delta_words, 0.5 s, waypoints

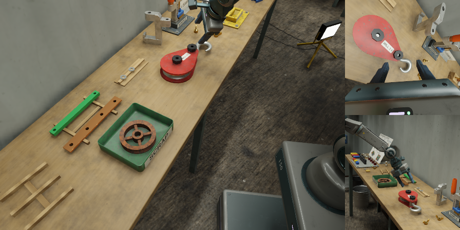R 107 480 800, -28 84 46, -15 -51 85, 70. Camera 639, 1 77 64, 100 -1 0

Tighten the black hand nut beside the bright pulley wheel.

R right 7 up 23 near 15 tipaway 11 tipleft 7
